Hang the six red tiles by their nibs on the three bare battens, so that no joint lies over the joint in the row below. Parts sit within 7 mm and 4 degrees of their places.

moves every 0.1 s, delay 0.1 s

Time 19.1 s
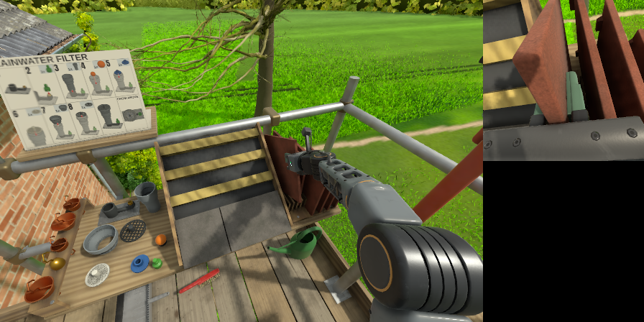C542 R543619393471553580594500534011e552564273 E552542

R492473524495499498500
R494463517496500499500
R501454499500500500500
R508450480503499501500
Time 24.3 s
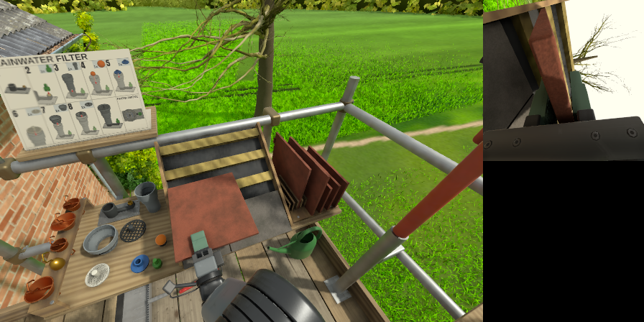C542 R464634320462480590507402481019e504564255 E552542

R498514505505500499500
R499516502505500500500
R500518500505500500500
R501519499504500501500
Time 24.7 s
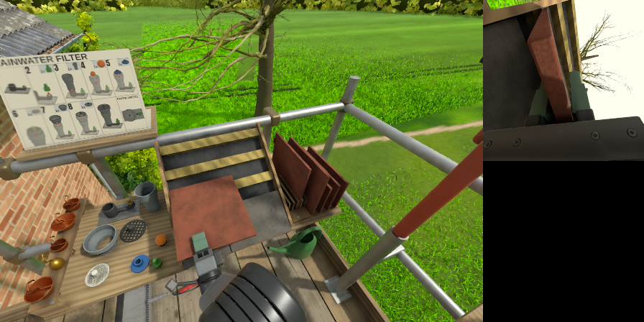C542 R463642323462480590507402481017e501571260 E552542

R501517498
R501514497504501501500
R502510496503501501500
R502507496
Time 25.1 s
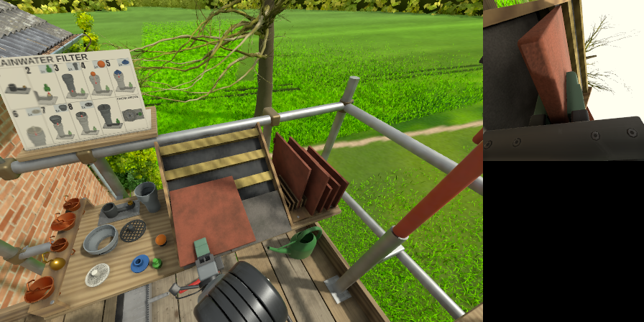C542 R463651323462477590508403478011e497580263 E552542

R502503496500500501500
hold
hold
R502502495498501500519
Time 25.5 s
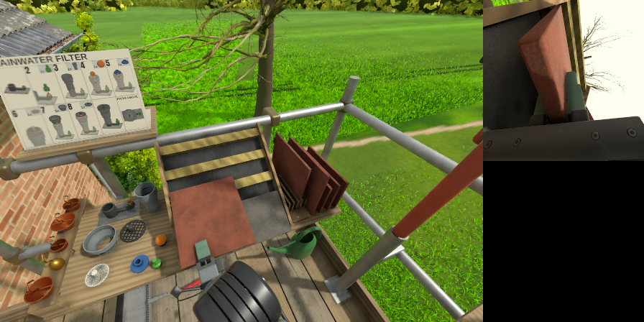C542 R464652322462473589509404475011e496583264 E552542

hold
hold
hold
hold
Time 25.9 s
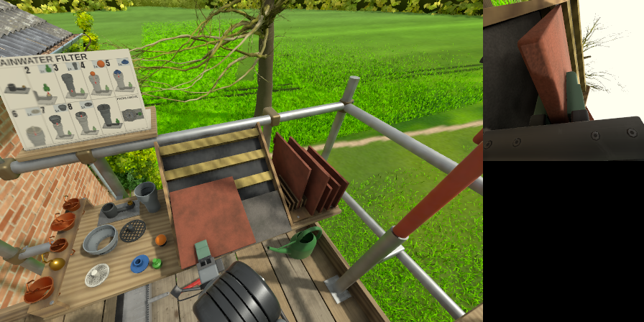C542 R464653322462473589509404475015e496583264 E552542

hold
hold
hold
hold
R501502497497500500500
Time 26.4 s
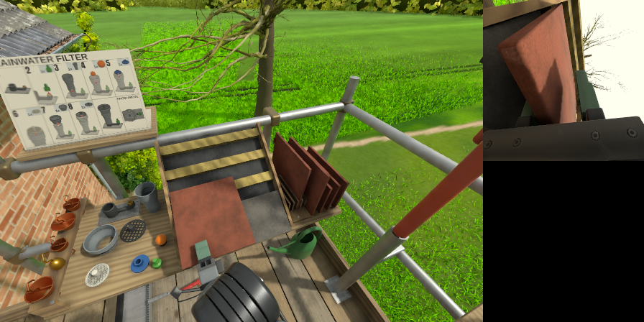C542 R464653322463474589509404475032e496583264 E552542

R501506495495500499500
R502512492493499498500
R504518490492499498500
R505521489491500497500
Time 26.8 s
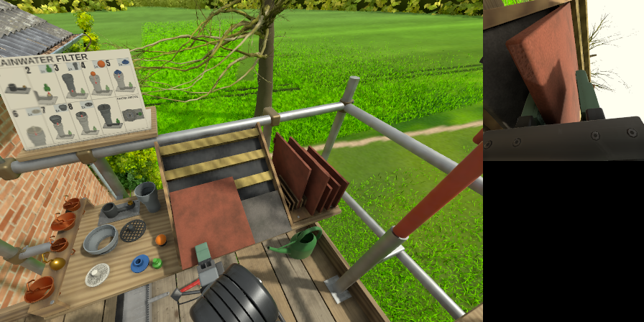C542 R464656321463478590508403479031e495583264 E552542

R506520487491500497500
R507517484492500497500
R508513482493500498500
R514507484494499501500
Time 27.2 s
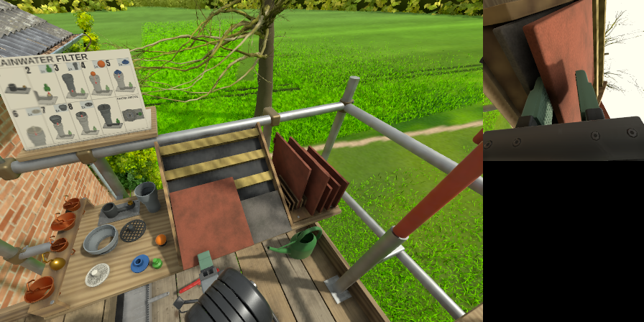C542 R466664316463489592504401490031e493585263 E552542

R522502489494499505500
R536493497493500510500
R545487507492500514500
R550486515492500516500
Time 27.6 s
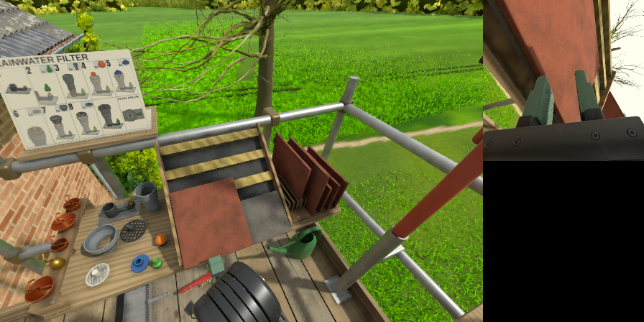C542 R475664313462493592511401497030e496583265 E551542

R551489519492500517500
R550492522493500517500
R549494525493500517500
R549495526493500517500
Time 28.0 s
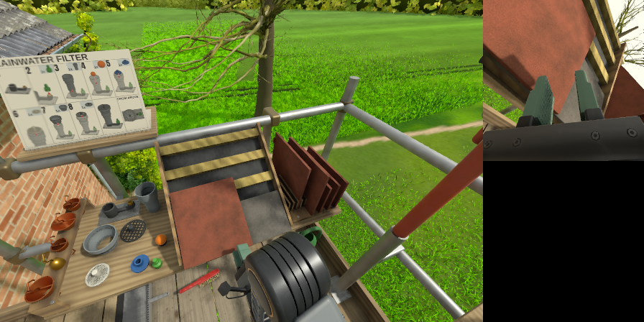C542 R498659322464495593538408509030e514577274 E552542

R549495526493500517500
R549495526493500516500
R549495527492500516500
R549495527492500517500
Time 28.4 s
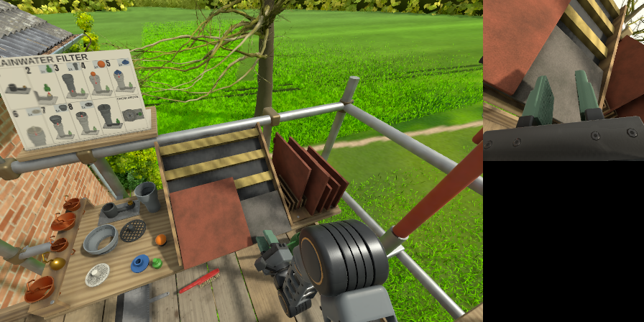C542 R519657334464496593559421519030e536575280 E552542

R549496526493500517500
R550496525493500516500
R550496524493501516500
R551495522493501516500
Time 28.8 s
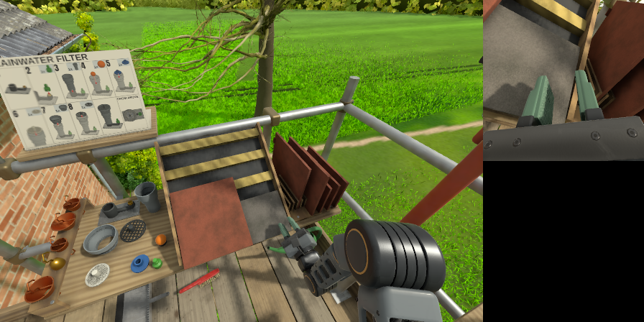C542 R541655345465497594576441527030e554573280 E552542

R551495521493500516500
R552494519493500516500
R552493518493501515500
R552493517493501515500
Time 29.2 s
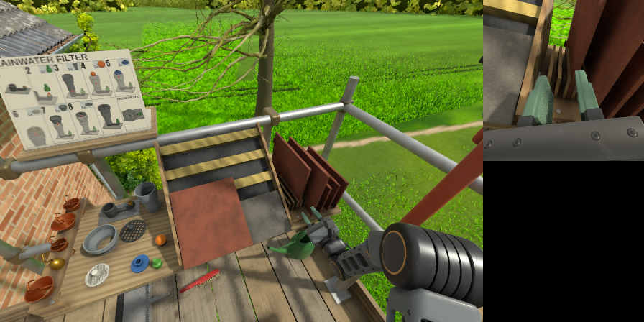C542 R560653353465498594586460531030e568574278 E552542

R553493516493500515500
R554493515493500515500
R551493516493501515500
R541494519494501513500
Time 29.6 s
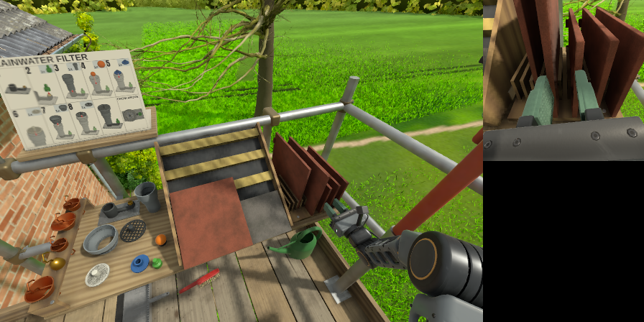C542 R585650361465501594593487535030e580577275 E552542

R528496523496500509500
R511497529498500505500
R497499534499501503500
R488500536
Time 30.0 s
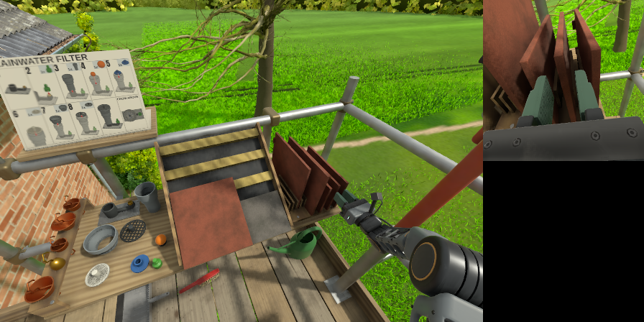C542 R595648372465502594594500535030e584583276 E551542

R486500535
R488500530
R490500524
R492500515
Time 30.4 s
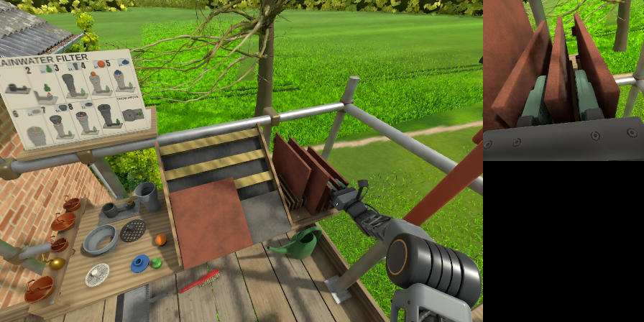C542 R590648385466502594594500534030e580590281 E552542

R496500507
R498500503
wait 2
R498500503500500499470
hold
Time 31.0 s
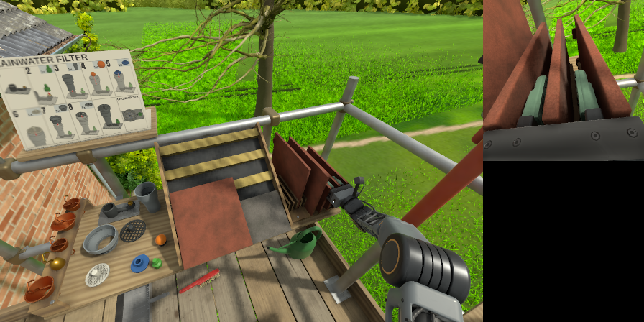C542 R589648388466501594594500534030e579592283 E552542

hold
hold
hold
hold
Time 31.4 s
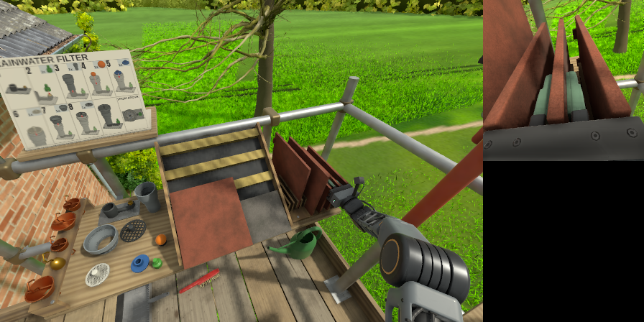C542 R589648388465501594594500535011e579593283 E552542

R499501503
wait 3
R499494501497500498500
R500486500493500497500
R499475501488500495500
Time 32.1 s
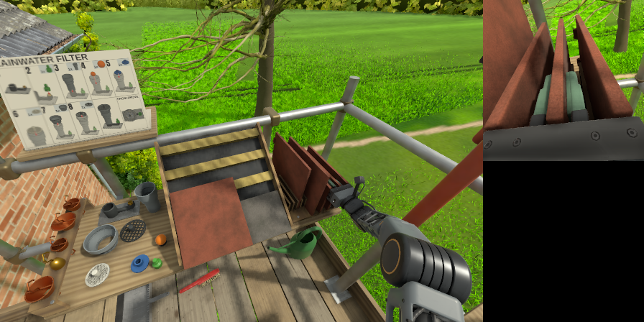C542 R589647387465503594594501535011e579592282 E552542

R498466505485500493500
R493464516484500493500
R490465525486500494500
R491460526491500496500
